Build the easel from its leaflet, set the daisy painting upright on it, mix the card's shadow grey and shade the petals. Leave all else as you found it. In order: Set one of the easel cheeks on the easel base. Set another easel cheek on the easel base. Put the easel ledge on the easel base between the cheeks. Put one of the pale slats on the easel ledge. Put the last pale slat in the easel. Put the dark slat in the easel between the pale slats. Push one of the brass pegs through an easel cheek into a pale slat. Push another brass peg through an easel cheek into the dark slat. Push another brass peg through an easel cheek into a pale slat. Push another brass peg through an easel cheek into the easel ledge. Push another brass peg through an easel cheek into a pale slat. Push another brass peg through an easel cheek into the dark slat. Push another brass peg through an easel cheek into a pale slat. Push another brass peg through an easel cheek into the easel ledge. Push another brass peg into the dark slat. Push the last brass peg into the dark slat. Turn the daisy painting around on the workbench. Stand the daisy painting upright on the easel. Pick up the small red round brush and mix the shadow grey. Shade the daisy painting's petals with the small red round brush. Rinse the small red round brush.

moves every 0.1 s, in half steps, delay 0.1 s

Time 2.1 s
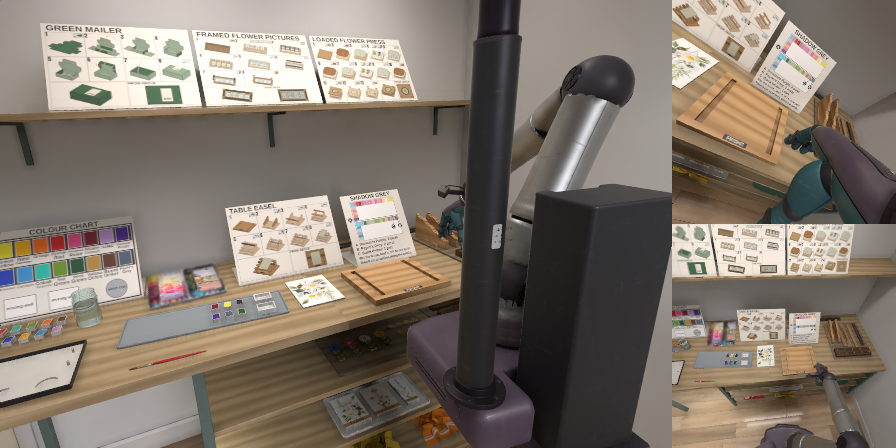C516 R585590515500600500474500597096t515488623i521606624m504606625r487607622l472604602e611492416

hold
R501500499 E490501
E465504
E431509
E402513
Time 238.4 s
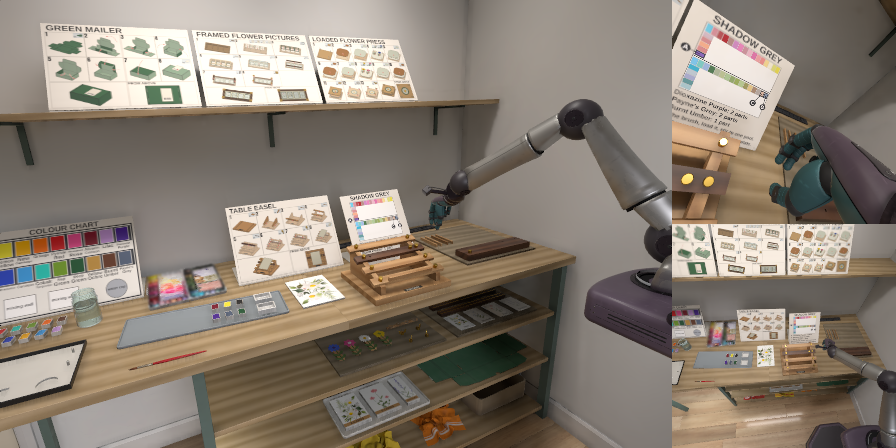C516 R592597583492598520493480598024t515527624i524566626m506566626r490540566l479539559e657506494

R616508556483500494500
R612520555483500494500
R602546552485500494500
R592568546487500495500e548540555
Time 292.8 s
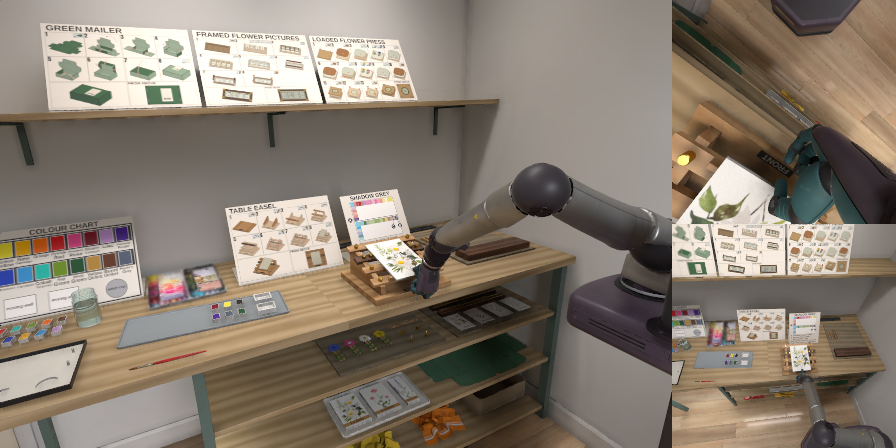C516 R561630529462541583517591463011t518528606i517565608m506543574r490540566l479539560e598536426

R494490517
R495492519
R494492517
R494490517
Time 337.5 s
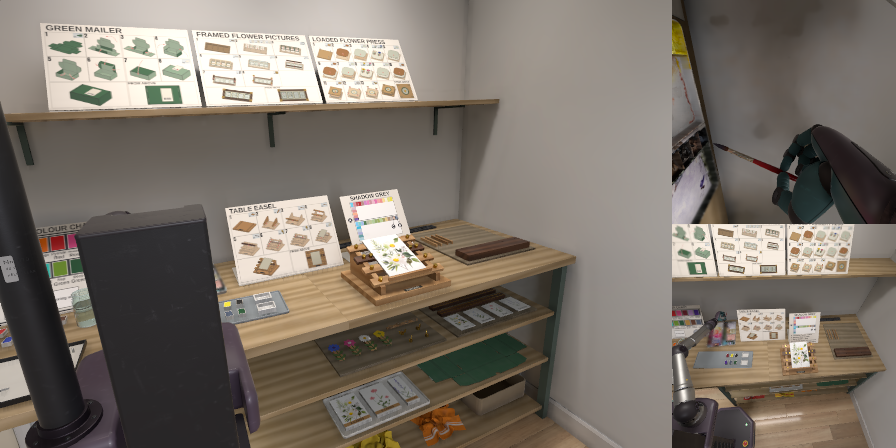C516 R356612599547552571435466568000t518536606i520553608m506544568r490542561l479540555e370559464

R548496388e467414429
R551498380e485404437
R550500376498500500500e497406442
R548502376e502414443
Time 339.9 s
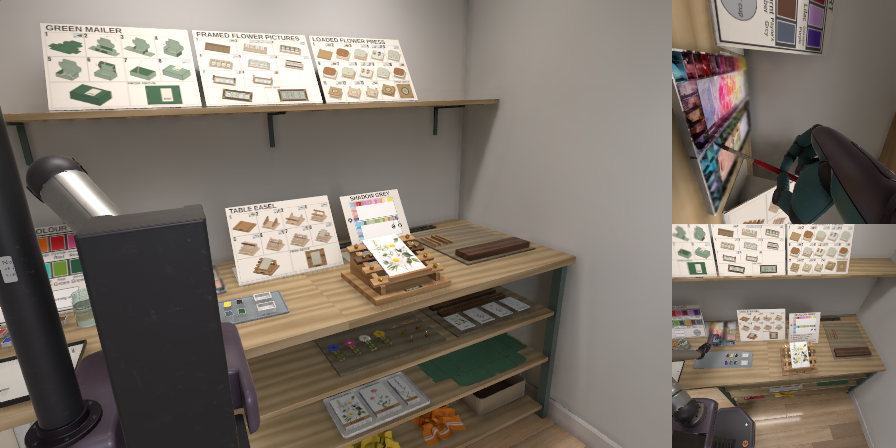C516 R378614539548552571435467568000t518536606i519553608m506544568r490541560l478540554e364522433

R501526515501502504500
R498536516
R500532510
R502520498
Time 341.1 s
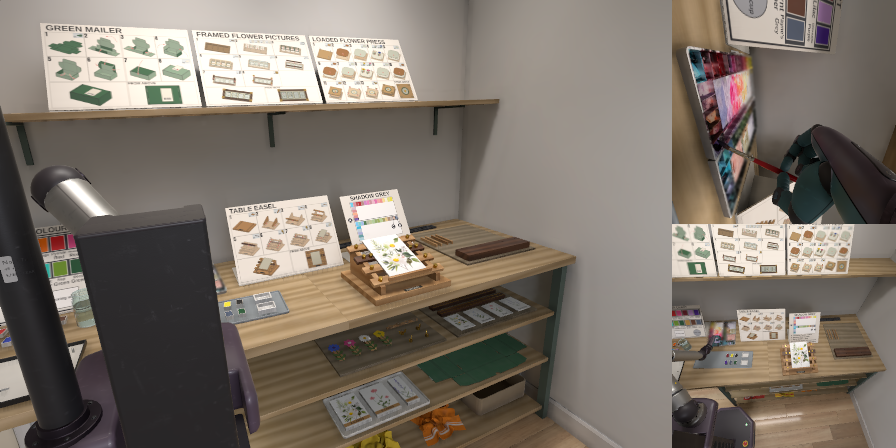C516 R378620541547553571436465569000t518536606i519553608m506544568r490542560l478540554e362528437

R506498493
R510498484t500502499r500500501l501500501
R510496482
R508486490
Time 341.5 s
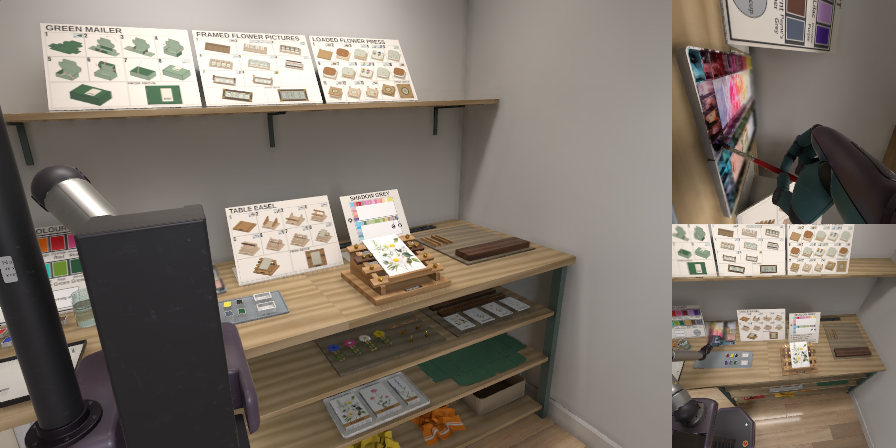C516 R378620540547553571436465569000t518536606i519553608m506544568r490541560l478540555e362528437

R502474498
R497458512
R494448525e515474489
R494458556e512494511
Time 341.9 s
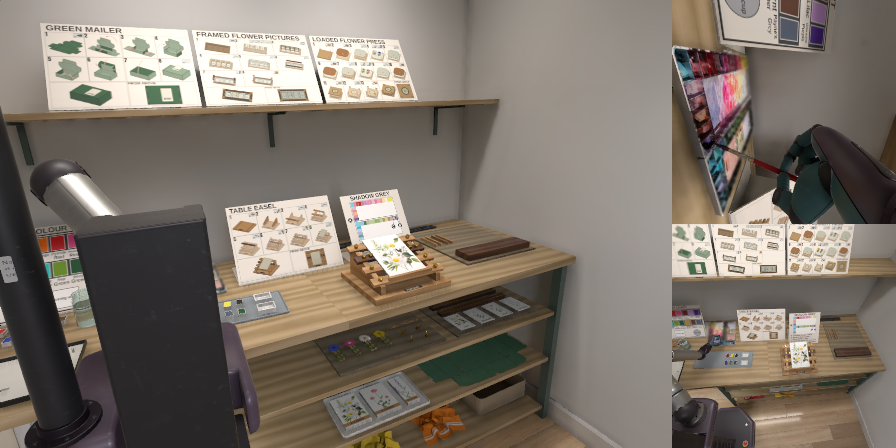C516 R378616540547552571436465569000t518536606i519553608m506544568r490541561l479540555e364524435

R493476587e508518537
R496492610e508538557
R496498618e510548566
R494500618e512554566
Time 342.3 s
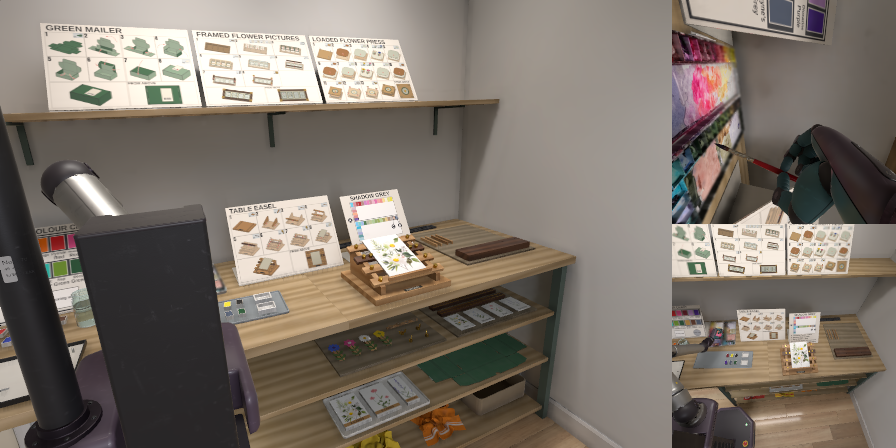C516 R377612555548553570436466569000t518536606i519553608m506544568r490542561l479540555e366525440

R494500618e514558567
R494502618e516562567
R494500618e518568567
R494500618502498500500e518578566
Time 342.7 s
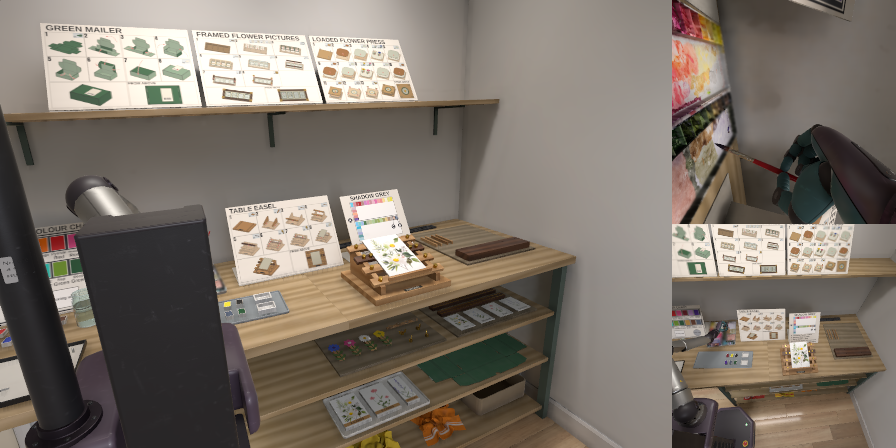C516 R376612576548553570436466569000t518536606i519553608m506544568r490542561l479540555e368535451

R494502618e521590564
R495510607
R496518591
R496518556
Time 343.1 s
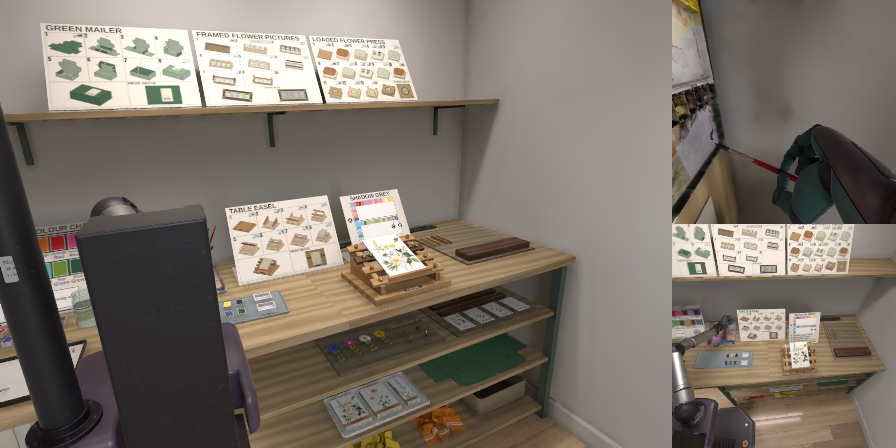C516 R375613596548552571436466569000t518536606i519553608m506544568r490542561l479540555e371549461

hold
hold
hold
hold
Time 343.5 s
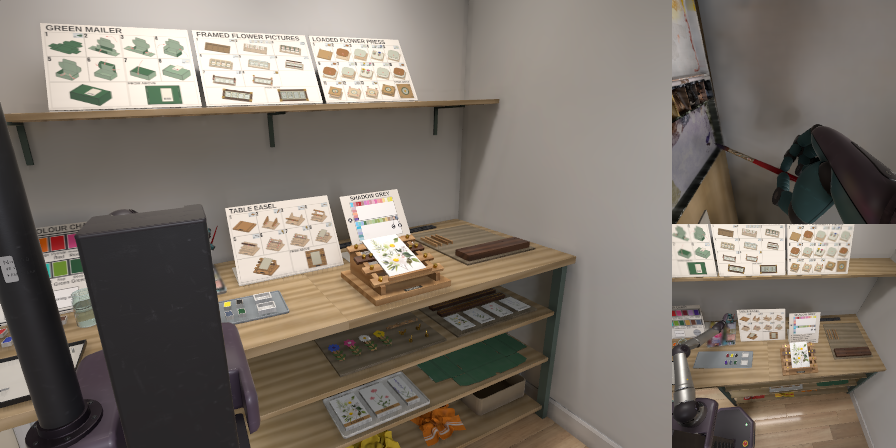C516 R374615601547552571436465568000t518536606i519553608m506544568r490542561l479540555e372558465

R508512500
R510522500
R510528500
R506522499
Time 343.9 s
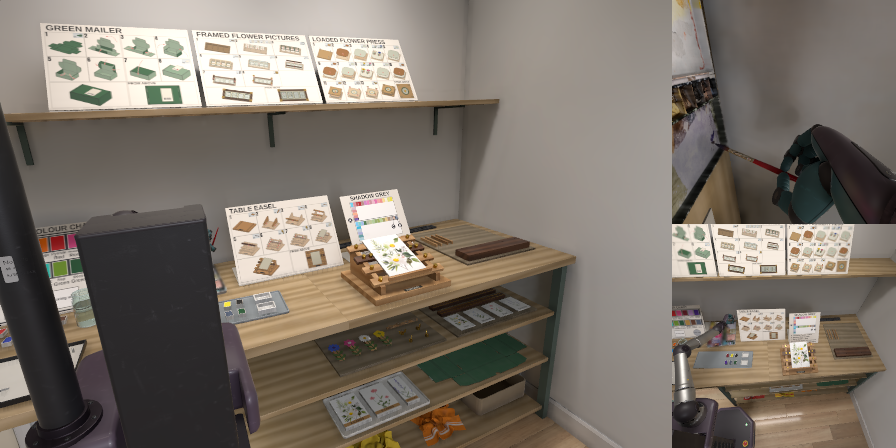C516 R374617601547552571436465568000t518536606i519553608m506544568r490542561l479540555e373559466

R504518499
R503514497
R500510498
R498504498
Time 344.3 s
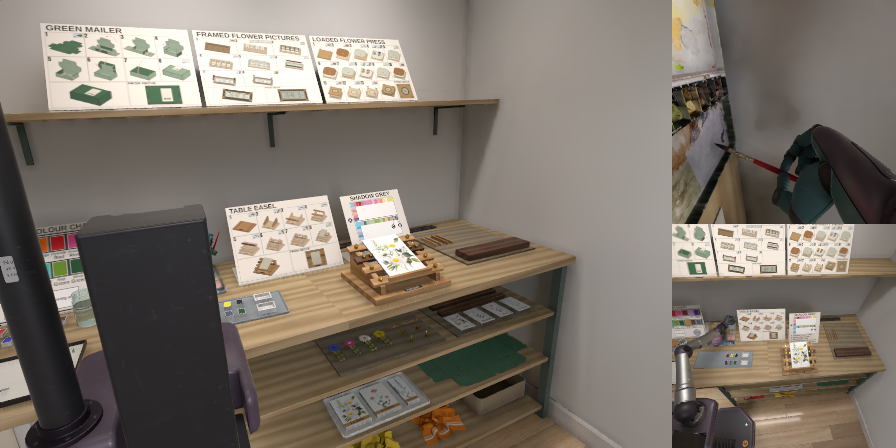C516 R375621601547552571436465568000t518536606i519553608m506544568r490542561l479540555e373561467

R499500494
R502498490
R510498492
R515498495
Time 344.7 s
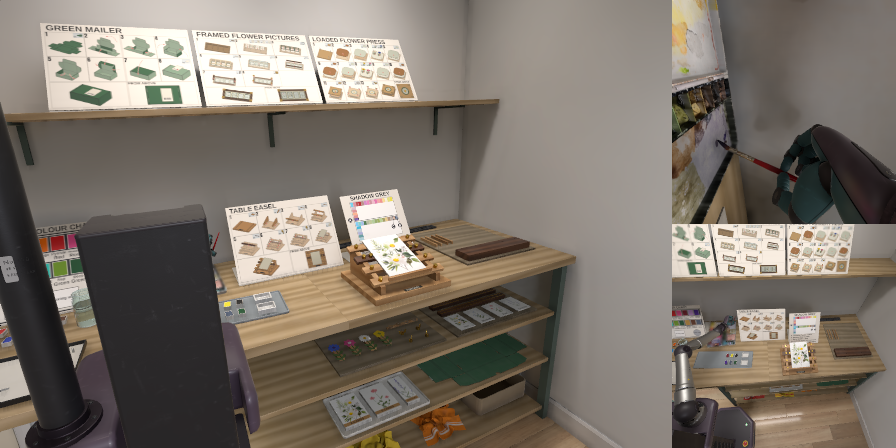C516 R375621601547552571436465568000t518536606i519553608m506544568r490542561l479540555e373561467

R515498505
R510498512
R499498514e503524505
R490498508e494528501
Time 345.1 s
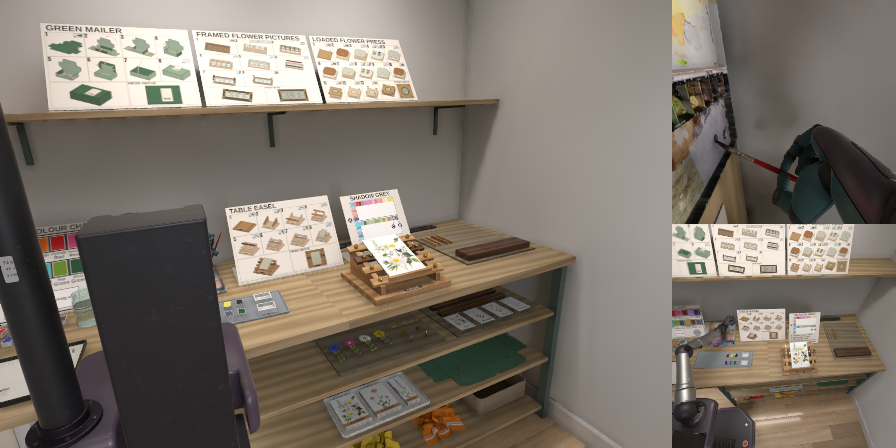C516 R376621602547552571436465568000t518536606i519553608m506544568r490542561l479540555e374561468

R486498499e491518496
R488498489e490504492
R498498483e492492492
R506498481e494484490
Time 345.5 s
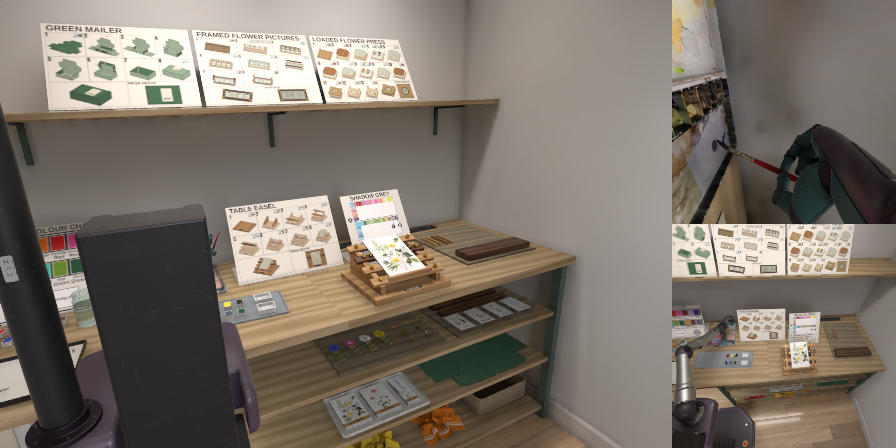C516 R374622602547552571436465568000t518536606i519553608m506544568r490542561l479540555e373563467

R515498487e500486498
R519498496e509490506
R517498508e512504511
R511498515e511516513
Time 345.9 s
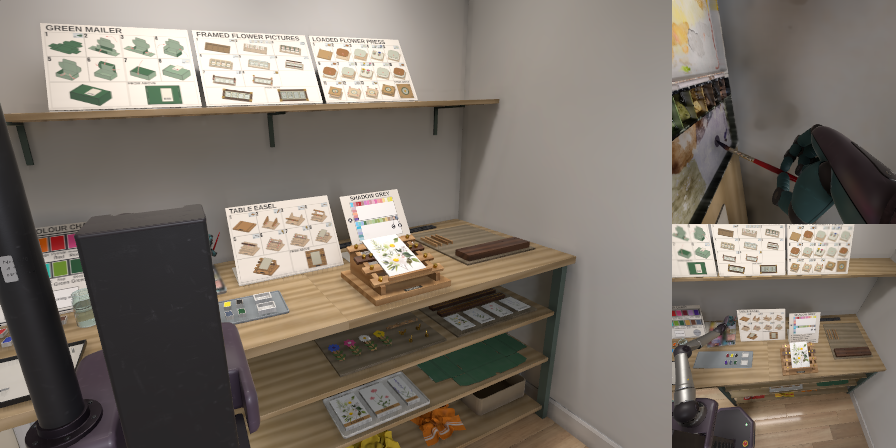C516 R376621600547552571436465568000t518536606i519553608m506544568r490542561l479540555e373561466

R499500514e503526505
R490498508t500501500e498524502
R486498497e491516496
R486498489e488506491
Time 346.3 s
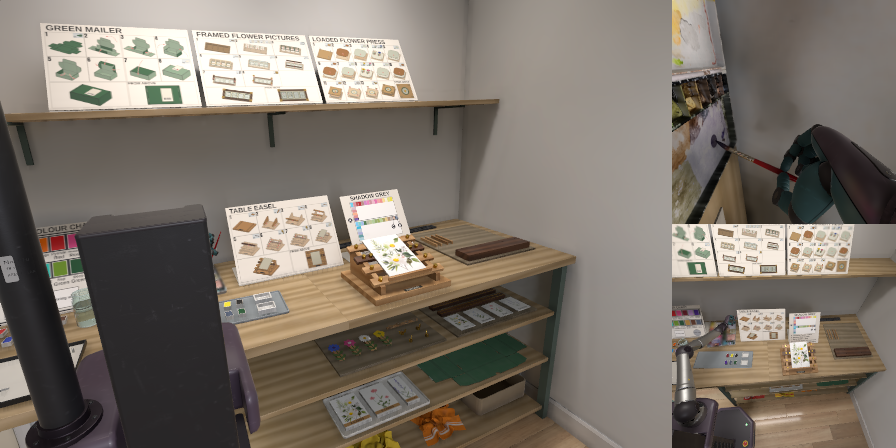C516 R375622603547552571436465568000t518536606i519553608m506544568r490542561l479540555e374563468

R498498483e490494492
R506498481
R517498487
R519498496
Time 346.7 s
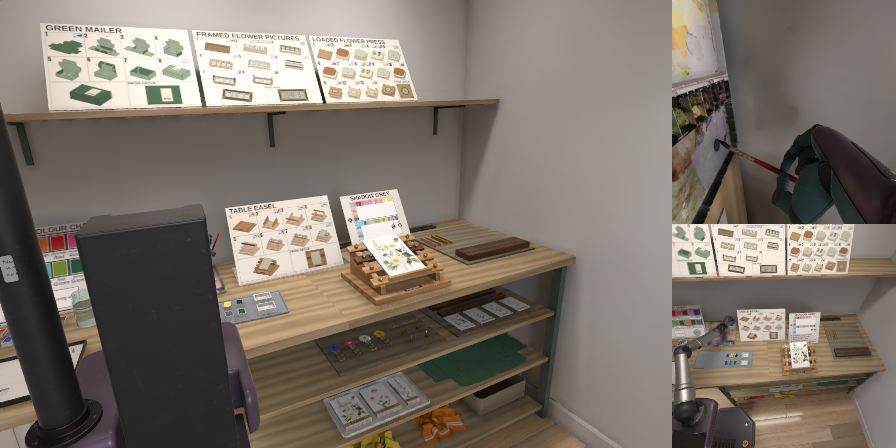C516 R374621600547552571436465568000t518536606i519553608m506544568r490542561l479540555e372562466

R517498508
R511498515
R499498514
R490498510
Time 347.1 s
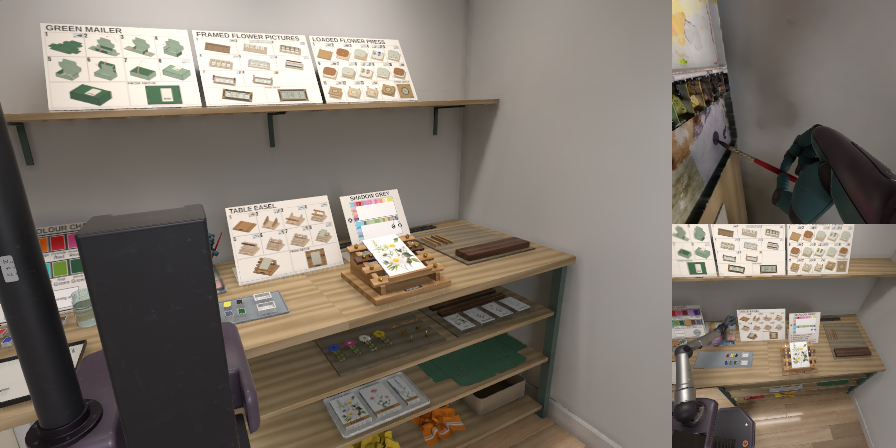C516 R376621602547552571436465568000t518536606i519553608m506544568r490542561l479540555e373562467

R486498499
R486498491
R492498488
hold
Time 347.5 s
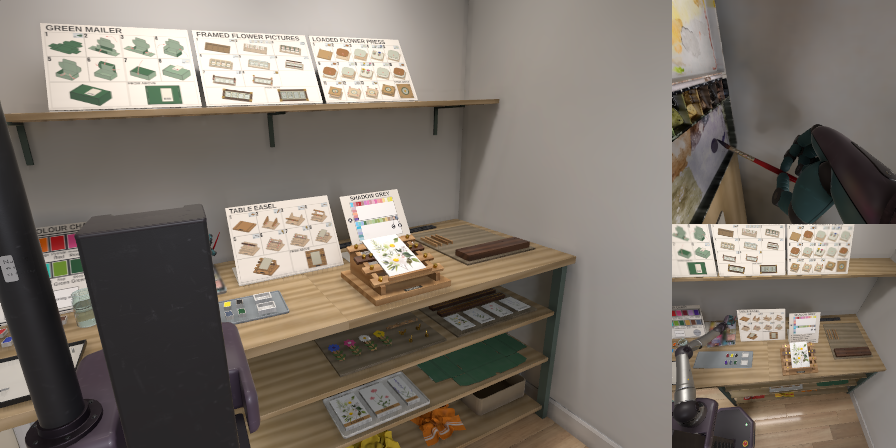C516 R374621602547552571436465568000t518536606i519553608m506544568r490542561l479540555e373564467

hold
R502498498
hold
hold
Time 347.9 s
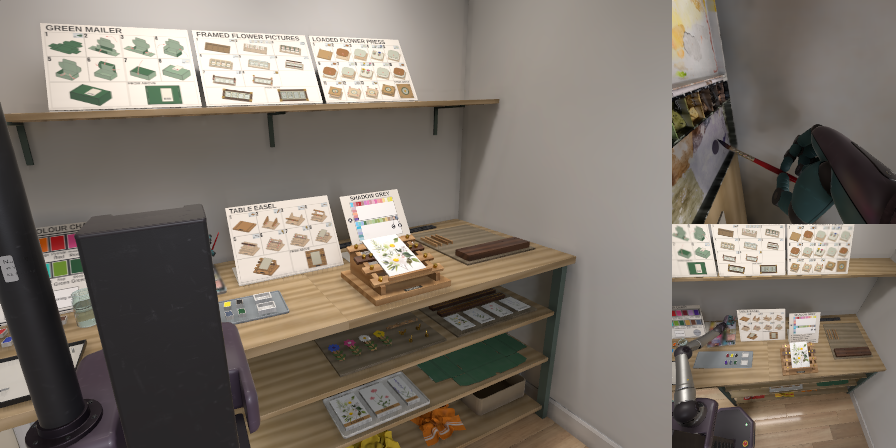C516 R373621602547552571436465568000t518536606i519553608m506544568r490542561l479540555e372564466

R508498492
R513498487
R517498487
R519498496
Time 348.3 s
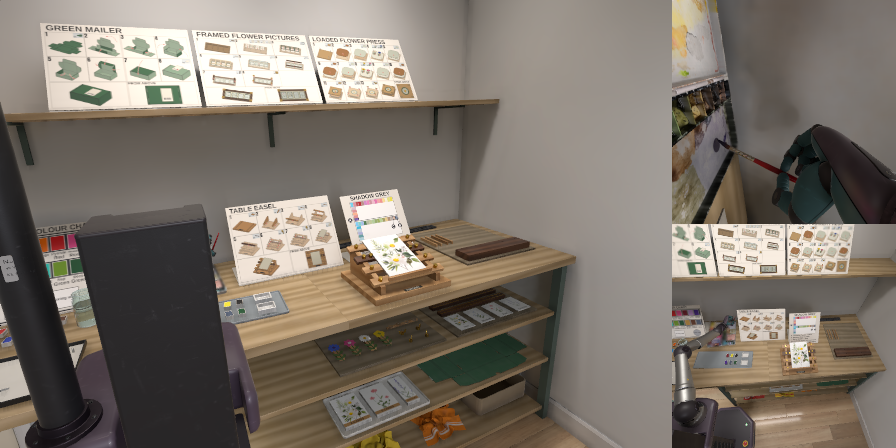C516 R374621600547552571436465568000t518536606i519553608m506544568r490542561l479540555e372562466

R517498508
R511498515
R499498514e502526502
R490498510e496530501
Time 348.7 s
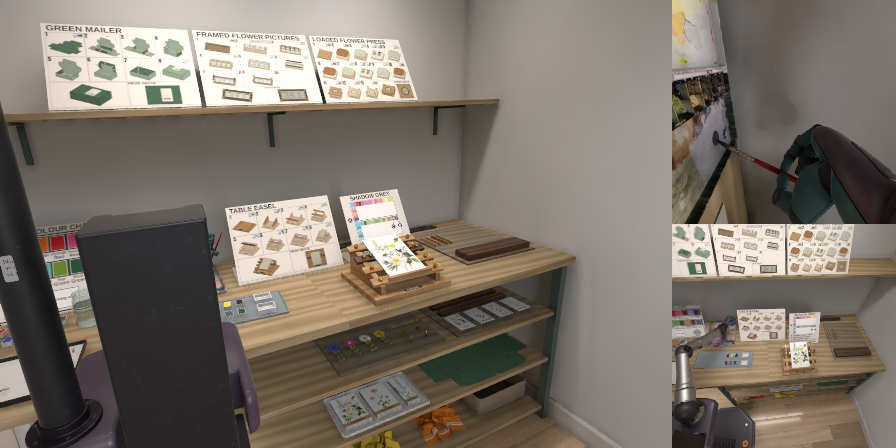C516 R376621602547552571436465568000t518536606i519553608m506544568r490542561l479540555e374562467

R484498498e491518494
R486498489e490504492
R496498481e492488492
R508498481e495482493
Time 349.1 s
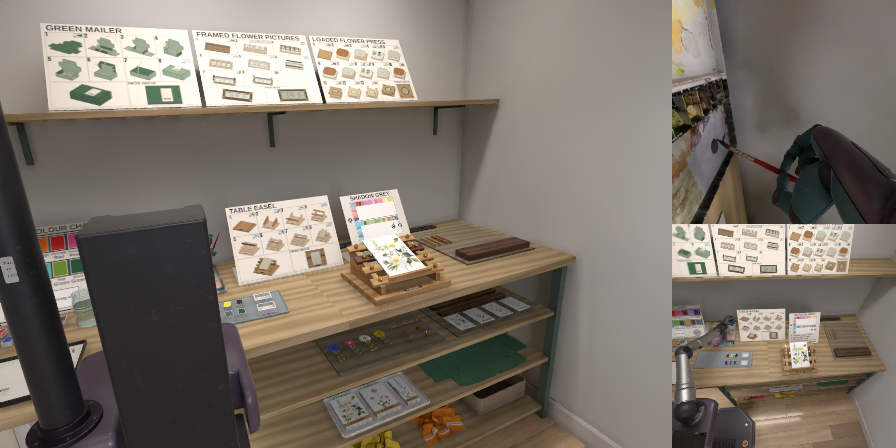C516 R374622602547552571436465568000t518536606i519553608m506544568r490542561l479540555e372564467

R517498487e503484503
R521500497e509492506
R517498508e512504511
R511498515e511516513
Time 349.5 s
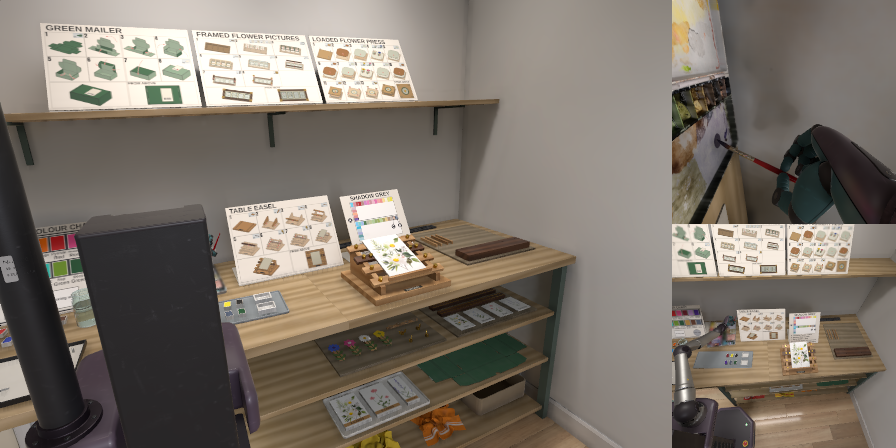C516 R376622600547552571436465568000t518536606i519553608m506544568r490542561l479540555e372561466

R499498514e505524507
R490498508e496528501
R484498498e491518494
R486498489e488506491
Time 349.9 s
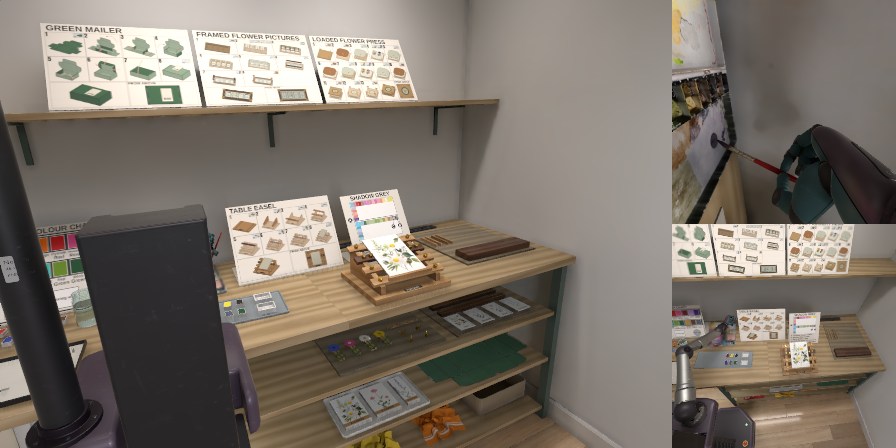C516 R375622603547552571436465568000t518536606i519553608m506544568r490542561l479540555e373564467

R496496483e490492492
R508498481e495484495
R517498487e503484503
R519498496e509490506
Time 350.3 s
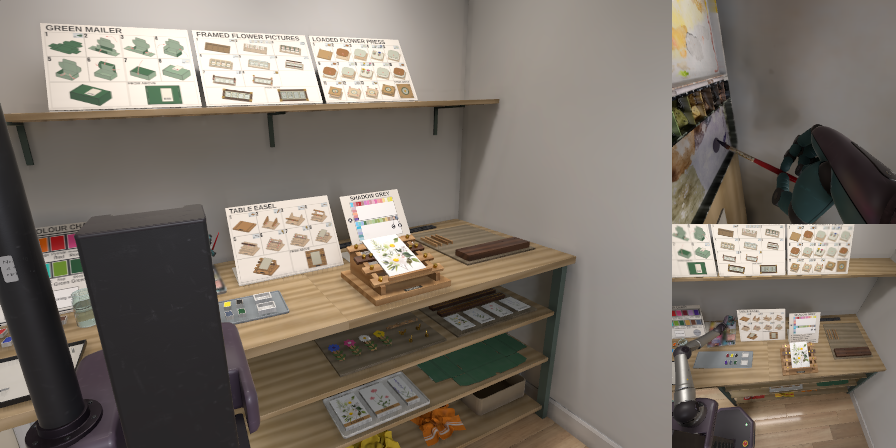C516 R374621600547552571436465568000t518536606i519553608m506544568r490542561l479540555e371563466

R517498508e512504511
R511498515e510516508
R501498515e507522508
R490498508e496528501
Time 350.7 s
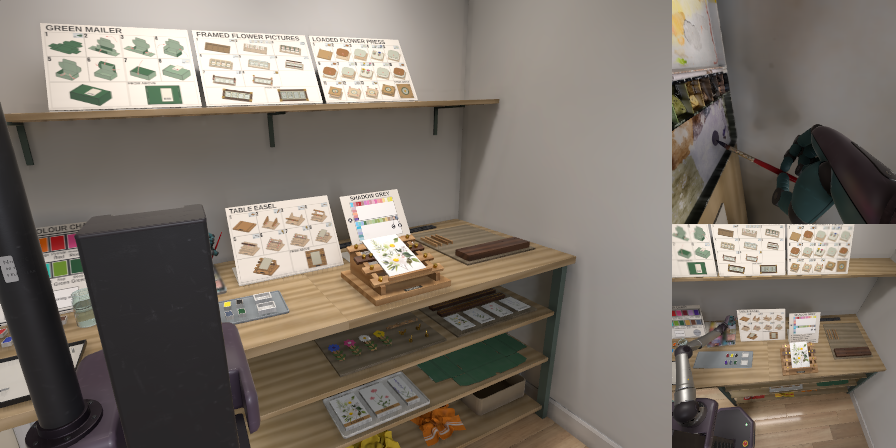C516 R376621602547552571436465568000t518536606i519553608m506544568r490542561l479540555e373562467

R484498498
R486498489
R496498483
R508496481
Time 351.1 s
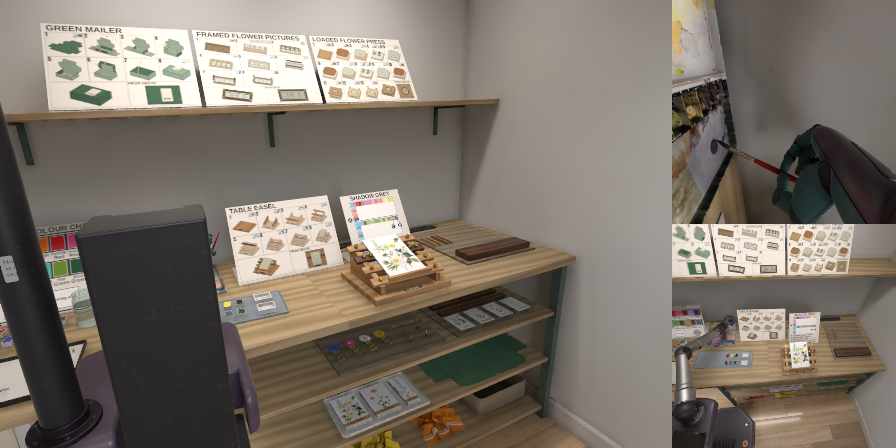C516 R374621602547552571436465568000t518536606i519553608m506544568r490542561l479540555e372565466

R509482488
R509466498
R507454504
R507454506
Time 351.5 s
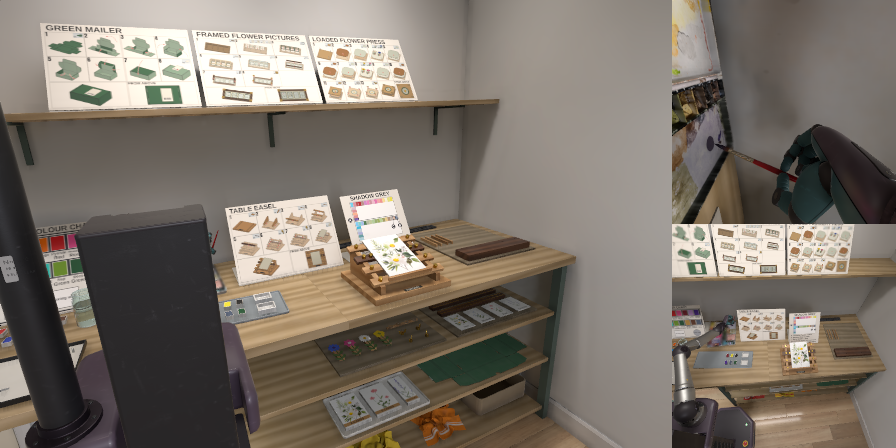C516 R374618600547552571436465568000t518536606i519553608m506544568r490542561l479540555e371561465

R505468503
hold
hold
hold
